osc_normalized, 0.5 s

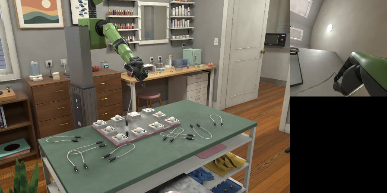R -258 -801 1220, -99 -7 12, 14 -68 72, 0, tips 15 36 124, 16 59 125, 7 45 63, -10 43 56. Base. Camera -1008 -1728 1415, 65 70 -29, 72 -69 -2

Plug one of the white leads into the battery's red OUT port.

[0.379, -0.431, 0.103, 0.073, -0.186, 0.334, 1.00, 0.000, -0.006, 0.003, 0.000, 0.006, 0.003, 0.000, 0.000, 0.009, 0.000, -0.006, 0.009, 0.000, 0.000, 0.000]
